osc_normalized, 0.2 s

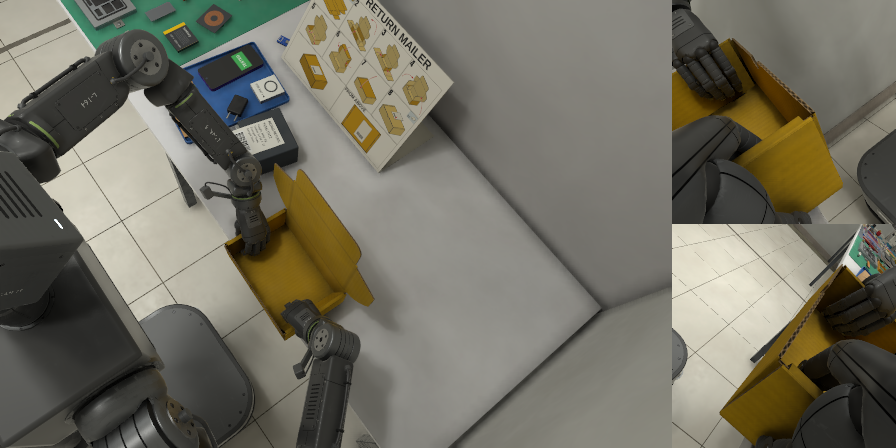R 357 -143 774, 0 -1 -100, -2 100 -1, 22, tips 14 25 104, 18 59 105, 3 59 105, -10 57 102, -23 56 92. L 368 80 770, -25 3 -97, 12 99 0, 16, tips 12 -25 105, 17 -54 105, 4 -53 105, -11 -54 102, -24 -56 92. Base. Camera 199 -292 1934, 30 23 -93, 79 -60 11

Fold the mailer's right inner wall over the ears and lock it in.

[0.001, -0.010, 0.001, 0.099, 0.008, 0.033, 1.00, 0.002, 0.012, -0.007, -0.005, -0.020, -0.005, -0.002, -0.020, -0.010, 0.000, 0.000, 0.000, 0.000, -0.011, 0.000, 0.000, 0.000, 0.000, 0.000, 0.000, 0.000, 0.60, 0.000, 0.000, 0.000, 0.000, 0.000, 0.000, 0.000, 0.000, 0.000, 0.000, 0.000, 0.000, 0.000, 0.000, 0.000, 0.000, 0.000, 0.000]
